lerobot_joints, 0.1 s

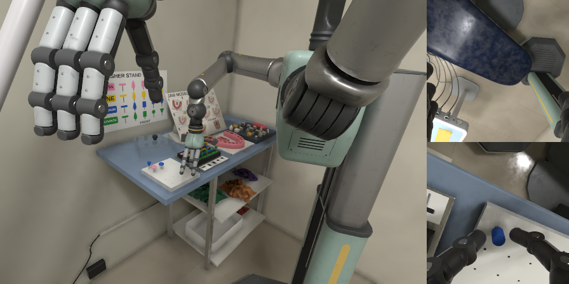R joints 97 35 -114 119 -64 -2 77, 423 -121 56, -2 11 -99, -8 99 11, 24, tips 0 -22 145, 23 102 129, 0 20 147, -23 101 131. L joints 16 146 -3 112 -83 57 -164, 319 461 457, 0 0 -100, 0 -100 0, 126, tips 0 76 145, 23 -74 147, 0 -74 147, -23 -74 147. Torso joints 775. Base. Camera 164 676 520, 21 -90 -39, -97 -25 7
{"right_j1.pos": 97.0, "right_j2.pos": 35.2, "right_j3.pos": -113.6, "right_j4.pos": 119.1, "right_j5.pos": -64.2, "right_j6.pos": -2.3, "right_j7.pos": 76.9, "right_grip.pos": 19, "right_thumb_x.pos": 0.0, "right_thumb_y.pos": -21.8, "right_thumb_z.pos": 145.3, "right_index_x.pos": 23.0, "right_index_y.pos": 102.3, "right_index_z.pos": 129.4, "right_middle_x.pos": 0.0, "right_middle_y.pos": 20.1, "right_middle_z.pos": 147.0, "right_ring_x.pos": -23.0, "right_ring_y.pos": 101.0, "right_ring_z.pos": 130.7, "left_j1.pos": 16.5, "left_j2.pos": 146.3, "left_j3.pos": -2.6, "left_j4.pos": 112.3, "left_j5.pos": -83.3, "left_j6.pos": 56.8, "left_j7.pos": -164.3, "left_grip.pos": 100, "left_thumb_x.pos": 0.0, "left_thumb_y.pos": 75.7, "left_thumb_z.pos": 144.9, "left_index_x.pos": 23.0, "left_index_y.pos": -74.1, "left_index_z.pos": 146.5, "left_middle_x.pos": 0.0, "left_middle_y.pos": -74.1, "left_middle_z.pos": 146.5, "left_ring_x.pos": -23.0, "left_ring_y.pos": -74.1, "left_ring_z.pos": 146.5, "t1.pos": 774.8, "forward.pos": 0.0, "left.pos": 0.0, "turn_left.pos": 0.0}

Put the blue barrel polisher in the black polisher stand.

{"right_j1.pos": 97.0, "right_j2.pos": 35.2, "right_j3.pos": -113.6, "right_j4.pos": 119.1, "right_j5.pos": -64.2, "right_j6.pos": -2.3, "right_j7.pos": 76.9, "right_grip.pos": 10, "right_thumb_x.pos": 0.0, "right_thumb_y.pos": -15.8, "right_thumb_z.pos": 145.3, "right_index_x.pos": 23.0, "right_index_y.pos": 101.9, "right_index_z.pos": 129.7, "right_middle_x.pos": 0.0, "right_middle_y.pos": 14.6, "right_middle_z.pos": 147.0, "right_ring_x.pos": -23.0, "right_ring_y.pos": 102.5, "right_ring_z.pos": 129.2, "left_j1.pos": 16.5, "left_j2.pos": 146.3, "left_j3.pos": -2.6, "left_j4.pos": 112.3, "left_j5.pos": -83.3, "left_j6.pos": 56.8, "left_j7.pos": -164.3, "left_grip.pos": 100, "left_thumb_x.pos": 0.0, "left_thumb_y.pos": 75.7, "left_thumb_z.pos": 144.9, "left_index_x.pos": 23.0, "left_index_y.pos": -74.1, "left_index_z.pos": 146.5, "left_middle_x.pos": 0.0, "left_middle_y.pos": -74.1, "left_middle_z.pos": 146.5, "left_ring_x.pos": -23.0, "left_ring_y.pos": -74.1, "left_ring_z.pos": 146.5, "t1.pos": 774.8, "forward.pos": -0.1, "left.pos": 0.0, "turn_left.pos": 0.0}
